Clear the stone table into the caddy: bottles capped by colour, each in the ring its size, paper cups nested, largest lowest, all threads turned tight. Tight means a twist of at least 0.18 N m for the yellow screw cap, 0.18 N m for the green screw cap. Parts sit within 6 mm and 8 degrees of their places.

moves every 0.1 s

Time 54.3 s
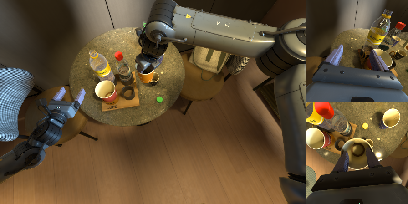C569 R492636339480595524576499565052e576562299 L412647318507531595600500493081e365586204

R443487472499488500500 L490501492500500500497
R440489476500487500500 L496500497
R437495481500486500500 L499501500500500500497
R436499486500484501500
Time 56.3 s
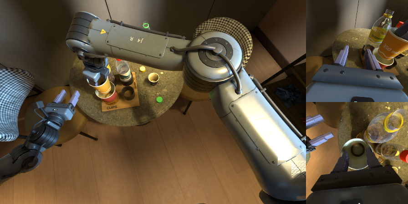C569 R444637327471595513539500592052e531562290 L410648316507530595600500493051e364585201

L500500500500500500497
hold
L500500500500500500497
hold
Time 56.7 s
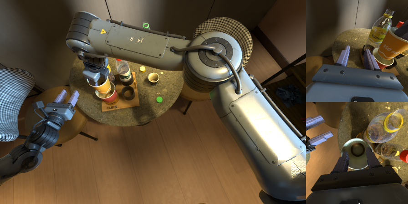C569 R444637327471595513539500592052e531562290 L410648316507530595600500493045e364585201

L500500500500500500497
hold
L500500500500500500497
hold
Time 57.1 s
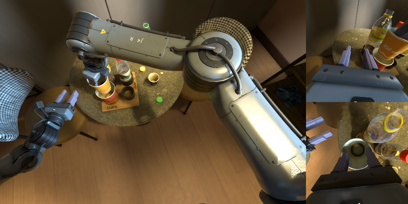C569 R444637327471595513539500592052e531562290 L410648316507530595600500493039e364585201

L500500500500500500497
hold
L500500500500500500497
hold
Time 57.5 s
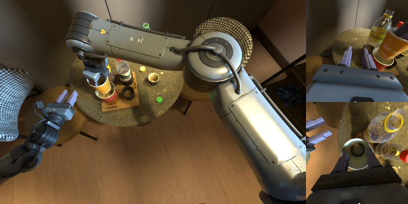C569 R444637327471595513539500592052e531562290 L410648316507530595600500493033e364585201

L500500500500500500497
hold
L500500500500500500497
hold
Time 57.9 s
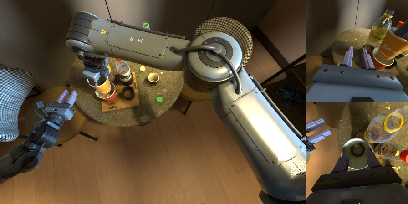C569 R444637327471595513539500592052e531562290 L410648316507530595600500493027e364585201

L500500500500500500497
hold
L500500500500500500497
hold
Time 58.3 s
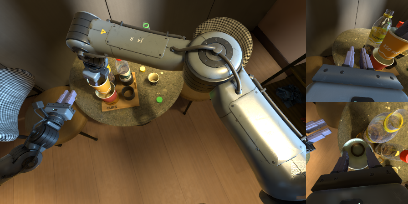C569 R444637327471595513539500592052e531562290 L410648316507530595600500493021e364585201

L500500500500500500497
hold
L500500500500500500497
hold
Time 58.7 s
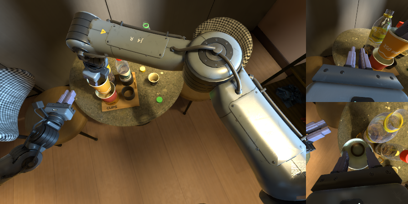C569 R444637327471595513539500592052e531562290 L410648316507530595600500493015e364585201

L500500500500500500497
hold
L500500500500500500497
R500504499500499500500
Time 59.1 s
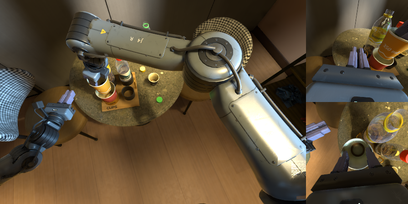C569 R444637326471595513539500592052e531562290 L410648316507530595600500492008e364585201

R500510499
R500519500
R500527500
R500532500
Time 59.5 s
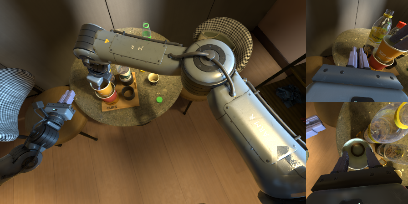C569 R444647326471595512538500592052e531566290 L410648316507530595600500493008e364585201

R500533500
R499532500
R500531500
R500527500
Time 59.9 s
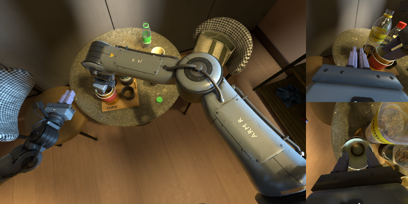C569 R444661326471595512538500592052e529574289 L410648316507530595600500493008e364585201

R500521500500500500490
R500514500500500500490
R500509500500499500490
R500504500
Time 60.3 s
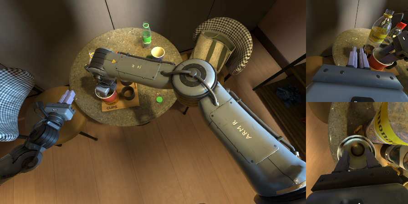C569 R444667326471595512538500593043e528579288 L410648316507530595600500493008e364585201

R500501500500500500491
hold
hold
R500496500
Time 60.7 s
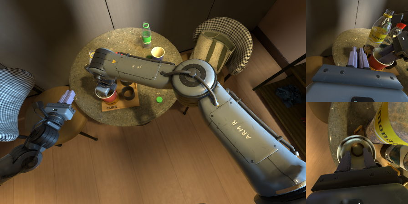C569 R444666326471595512538500593039e528579288 L410648316507530595600500492008e364585201

R500491500
R500484500
R502479501500501500487
R509479502500504500500
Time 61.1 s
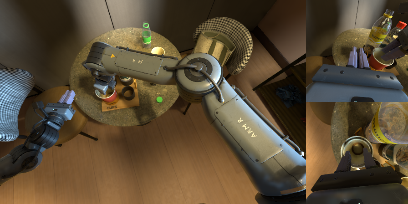C569 R444659327471595513539500592039e530575289 L410648316507530595600500492008e364585201

R520481504501508501500
R537487509502513502500
R552492515503516503500
R556499522503517503500
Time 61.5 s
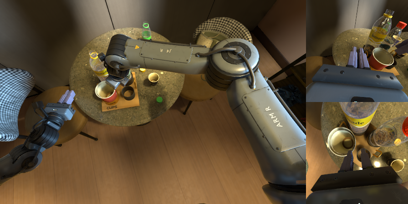C569 R462654332472593522557498582026e548572297 L410648316507530595600499492008e364585201

R555505529503517503500
R549509536503516503500
R544511542502515503500
R540510548502515503500
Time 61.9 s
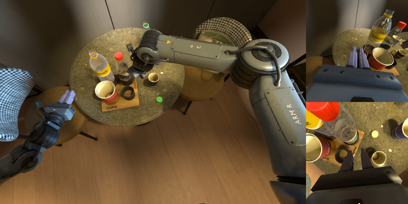C569 R484658348474591533576498565026e567575299 L410648316507530595600499492008e364585201

R536508551503514502500
R533505554503513502500
R532503555502512502500
R532501555502512502500
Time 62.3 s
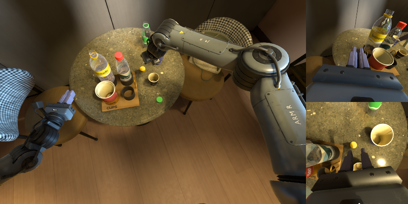C569 R499660373478589540587499549026e569578299 L410648316507530595600500493008e364585201

R530499554503512502500
R526499547503511502500
R523499538502510501500
R515500524502506501500 L500500500
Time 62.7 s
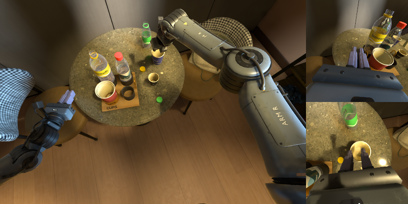C569 R510659392483587546594500534026e561580298 L410648316507530595600500493008e364585201

R507500512
R503501504
hold
hold
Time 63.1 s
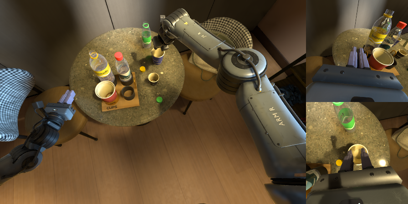C569 R511660393483587547594500534026e559581298 L410648316507530595600500493008e364585201

hold
R500504500
R500510500500501500500
R499519500
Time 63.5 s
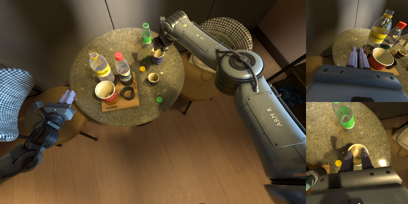C569 R511663394483586547594500533026e558582298 L410648316507530595600500493008e364585201

R498524500
R499523500
R500518500500500500516
R500512500
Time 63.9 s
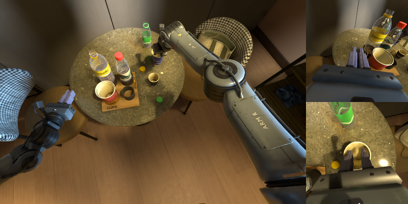C569 R511672393483587547594500533026e552588296 L410648316507530595600500493008e364585201

R500507500
R500503500
hold
hold
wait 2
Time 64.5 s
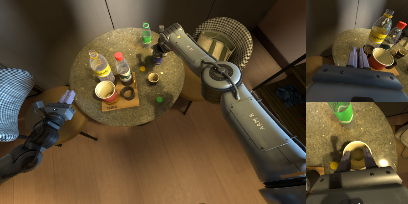C569 R511673393483587547594500533040e550590295 L410648316507530595600500492008e364585201

hold
R500497500
R500491500
R499482498
R499474494
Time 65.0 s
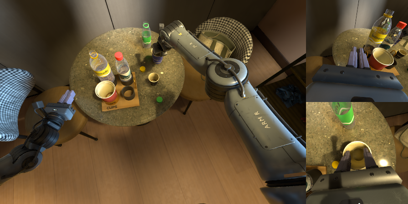C569 R511669393483587547594500533040e554587297 L410648316507530595600500492008e364585201

R496469482500498500500
R492466471500496500500
R487466461500494500500
R482468453499491500500
